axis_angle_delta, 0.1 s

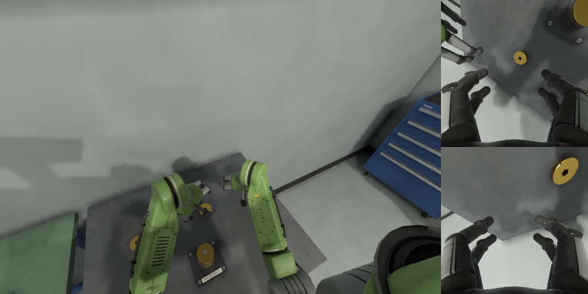R 538 -169 140, 47 3 -88, 15 98 12, 69, tips 18 -43 146, 18 43 146, -18 43 147, -18 -42 146. L 455 6 206, 40 -21 -89, -57 70 -42, 90, tips 19 53 146, 18 -53 146, -18 -53 147, -18 53 147. Base. Camera 114 -16 787, 72 -14 -69, -19 -98 0

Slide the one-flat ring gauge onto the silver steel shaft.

done
